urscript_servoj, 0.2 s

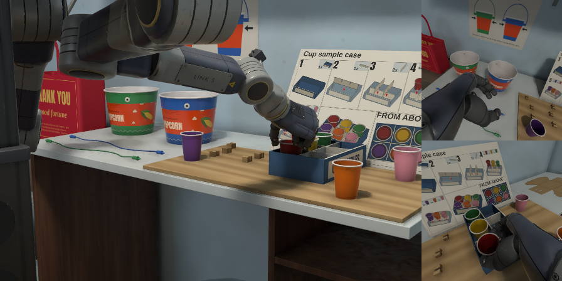R joints -79 77 103 88 -46 -28 18, 581 58 84, 40 54 -74, 80 -60 0, 35, tips 15 12 125, 15 81 126, 6 44 71, -10 41 64, -21 39 57. L joints 76 44 -16 100 57 -96 30, 427 497 231, 49 -51 -71, -72 -69 0, 28, tips 15 -25 124, 23 -68 126, 7 -69 125, -10 -40 66, -21 -39 59. Torso joints 593. Base. Camera -352 -739 319, 65 74 -19, 75 -66 -1
servoj([-1.3842, 1.3464, 1.7987, 1.5398, -0.8068, -0.4831, 0.3226]) # right
rq_move(162) # right
set_thumb([0.015, 0.012, 0.125]) # right
set_index([0.015, 0.081, 0.126]) # right
set_middle([0.006, 0.044, 0.071]) # right
set_ring([-0.010, 0.041, 0.064]) # right
set_little([-0.021, 0.039, 0.057]) # right
servoj([1.3300, 0.7593, -0.2767, 1.7478, 0.9948, -1.6783, 0.5204]) # left
rq_move(180) # left
set_thumb([0.015, -0.025, 0.124]) # left
set_index([0.023, -0.068, 0.126]) # left
set_middle([0.007, -0.069, 0.125]) # left
set_ring([-0.010, -0.040, 0.066]) # left
set_little([-0.021, -0.039, 0.059]) # left
set_torso([0.593])
set_base([0.000, 0.000, 0.0000])

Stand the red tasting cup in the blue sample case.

servoj([-1.3864, 1.3372, 1.8015, 1.5368, -0.7985, -0.4792, 0.3232]) # right
rq_move(168) # right
set_thumb([0.015, 0.013, 0.125]) # right
set_index([0.015, 0.080, 0.126]) # right
set_little([-0.021, 0.039, 0.058]) # right
rq_move(181) # left
set_little([-0.022, -0.039, 0.059]) # left
